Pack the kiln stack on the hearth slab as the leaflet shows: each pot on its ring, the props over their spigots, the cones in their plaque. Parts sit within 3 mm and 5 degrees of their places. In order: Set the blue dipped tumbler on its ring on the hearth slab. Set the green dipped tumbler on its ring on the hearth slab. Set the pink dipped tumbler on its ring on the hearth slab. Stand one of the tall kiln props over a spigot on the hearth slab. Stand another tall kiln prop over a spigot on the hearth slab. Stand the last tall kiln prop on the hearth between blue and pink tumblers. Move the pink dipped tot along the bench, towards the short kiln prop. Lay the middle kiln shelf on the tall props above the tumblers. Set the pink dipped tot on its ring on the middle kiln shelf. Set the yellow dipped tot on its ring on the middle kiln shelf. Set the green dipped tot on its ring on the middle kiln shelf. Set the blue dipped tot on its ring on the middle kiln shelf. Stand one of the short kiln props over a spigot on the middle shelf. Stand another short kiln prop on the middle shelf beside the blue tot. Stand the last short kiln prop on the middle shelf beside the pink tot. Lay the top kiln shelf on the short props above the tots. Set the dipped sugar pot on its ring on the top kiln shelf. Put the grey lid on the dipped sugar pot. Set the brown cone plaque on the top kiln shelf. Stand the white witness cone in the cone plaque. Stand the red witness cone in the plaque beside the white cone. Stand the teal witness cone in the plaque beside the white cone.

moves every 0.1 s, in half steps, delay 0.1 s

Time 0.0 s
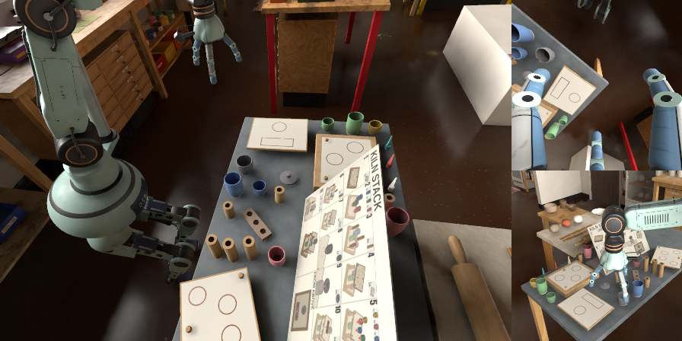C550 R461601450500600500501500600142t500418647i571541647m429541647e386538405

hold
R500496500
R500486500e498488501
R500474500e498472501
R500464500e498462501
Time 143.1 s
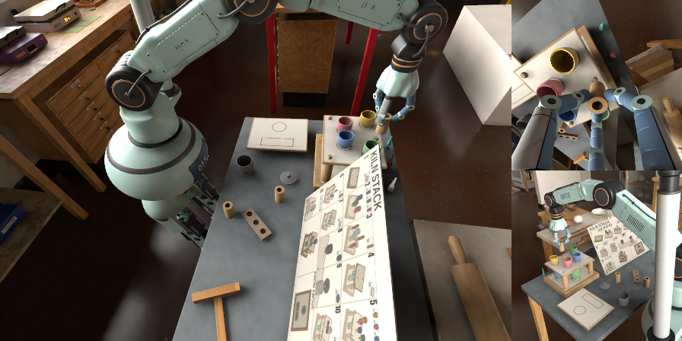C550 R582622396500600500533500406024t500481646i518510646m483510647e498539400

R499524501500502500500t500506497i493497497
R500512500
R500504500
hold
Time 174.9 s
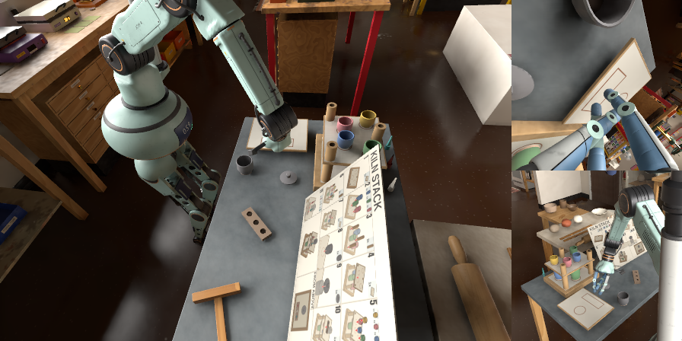C550 R506656412498584553497446584029t500532632i513512655m484508654e462536410

Rt500472514i502497461m499501461
Rt500478510i509502464m491506463
Rt500479510i503503476m494505478
Rt500488506i501503487m499503487
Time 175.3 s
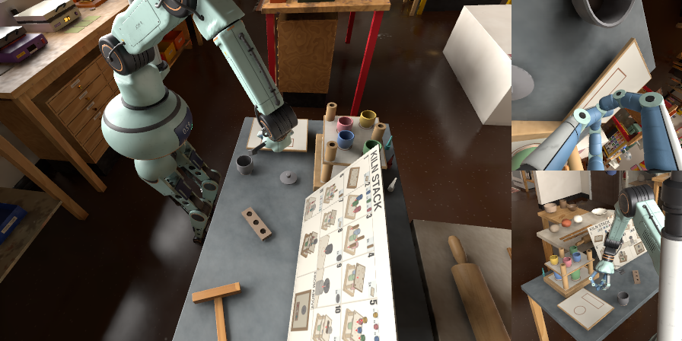C550 R506656412498584553497446584011t500509643i514507615m486507615e462536410

Rt500494502i503502497m498502496
hold
R500512500i502501500
R500534497497498500500
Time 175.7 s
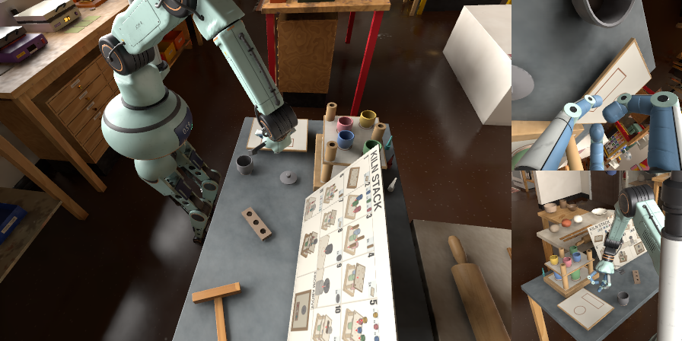C550 R506657412498585553497447584009t500500647i516509609m484510608e463537410

R500550497
R500552500
R501544501
R500528503
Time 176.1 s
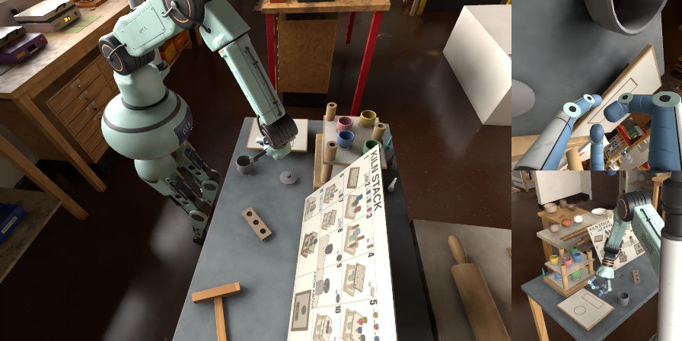C550 R506667412497585553496447585009t500500647i517509609m483510608e466544408

R500516511504500498500
R503506523511500500500
R506504528521500501500
R506502528530500501500
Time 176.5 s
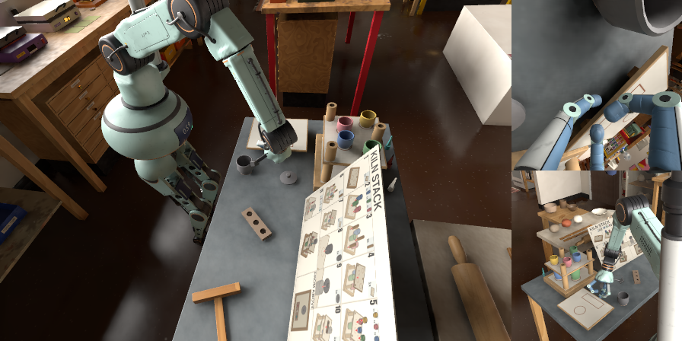C550 R507670415497582558496442582009t500500647i517509609m483510608e468549407

R505504527534500502500
R505504527534500502500
R504504525528502502500
R503502523523502499500
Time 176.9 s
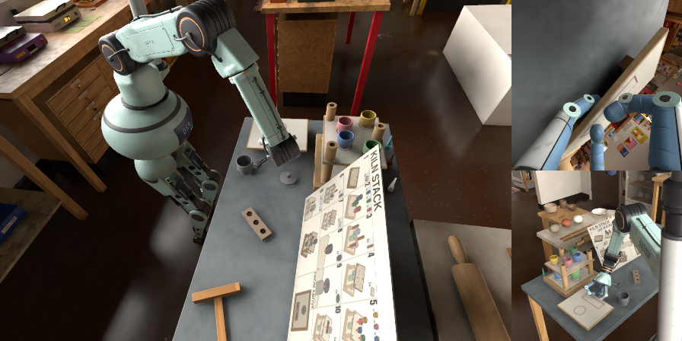C550 R508670422496566575497425566009t500500647i517509609m483510608e470559404

R503500517517500500500
R502498510513500501500
R500496506510500501500
R500490503511500500500
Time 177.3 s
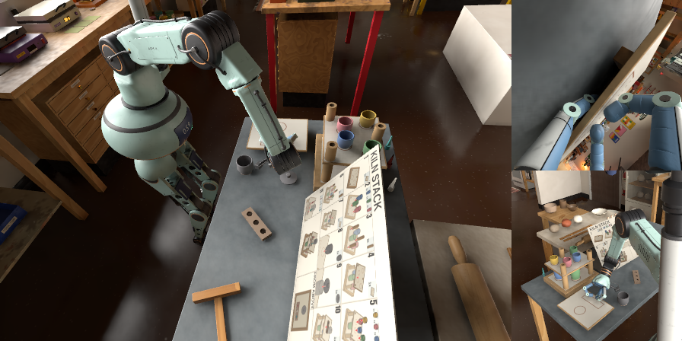C550 R508670425496556582498417556009t500500647i517509609m483510608e471564403

R501486499514500500500
R501484499516500501500t500501499
R500482500516500501500
R500480500518502501500t500505497
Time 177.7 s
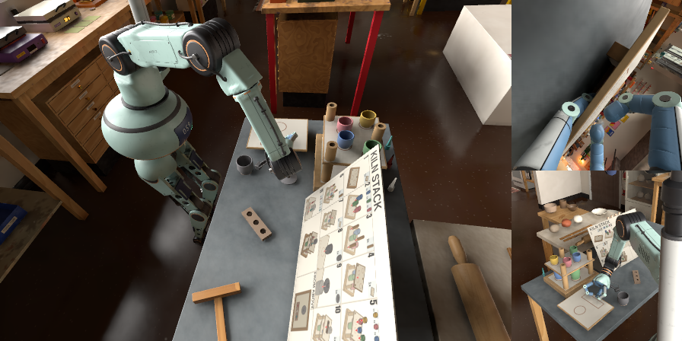C550 R508667426495548588498412548012t500496649i517509609m483510608e470567401

R500480500518502501500t500506497
R500480500517500500500t500507496
R500478500514500500500t500508496
R500478497510500501500
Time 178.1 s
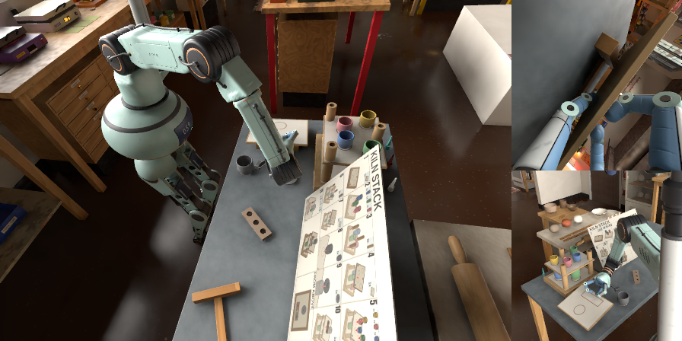C550 R508662426496537593498407537014t500494649i517511609m483510608e470570399

R500480497507500501500i500498499
R500486500t500512494m500499500
R499492501t500513493
Rt500514492i500497498
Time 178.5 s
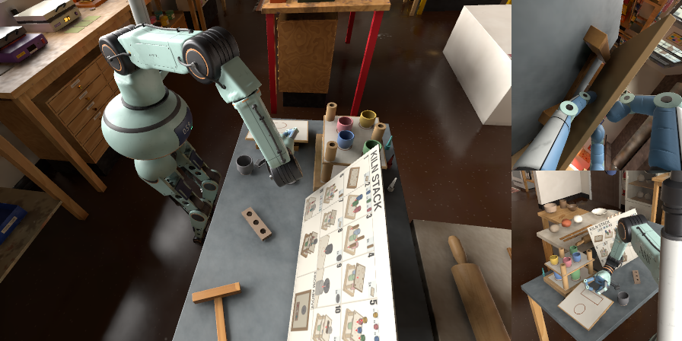C550 R508659426495534594499406534016t500491651i517511609m483510609e469569399

R500496500t500515492
Rt500516491i500496497
Rt500517490m500498499
Rt500518489
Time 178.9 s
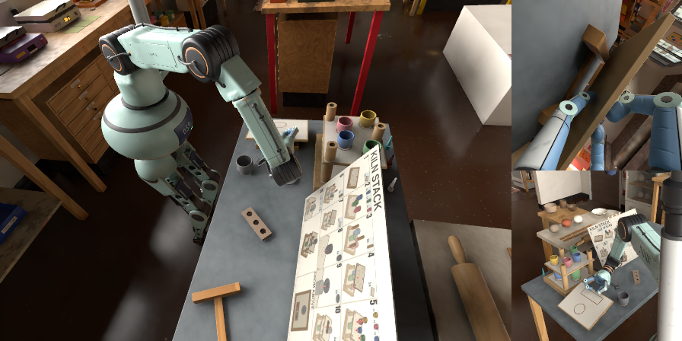C550 R508658426495534594499406534016t500492650i517511609m483510608e469569399

Rt500519489i499496498
Rt500519489
Rt500519489
Rt500520488m501499501
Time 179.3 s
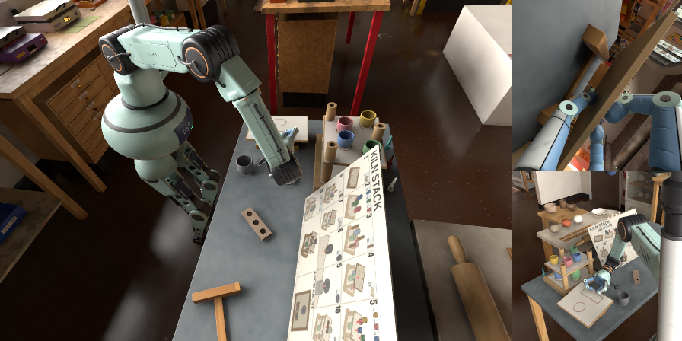C550 R508658426495534594499406534013t500495648i516509607m483509607e469569399

Rt500520488i500498501
Rt500521487
Rt500521487
Ri500498502m500500501
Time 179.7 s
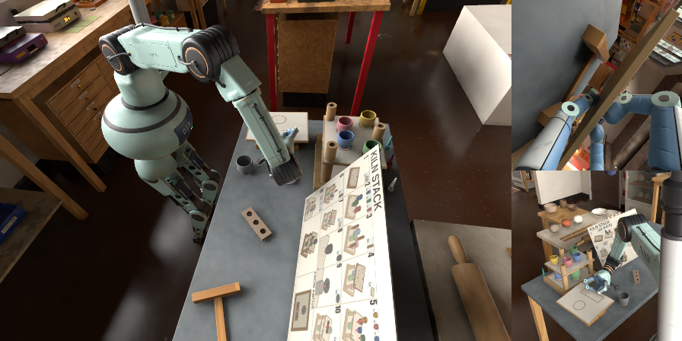C550 R508658426495534594499406534009t500499647i516509606m484509608e469569399

hold
Ri501499503
Rm499500501
Ri501499504
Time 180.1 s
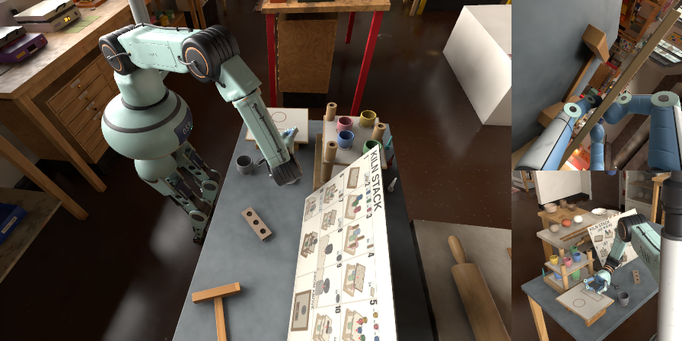C550 R508658426495534594499406534009t500502646i516509606m484509608e469569399

Ri501499504
Rt500516489i501499504
hold
Rm499499501
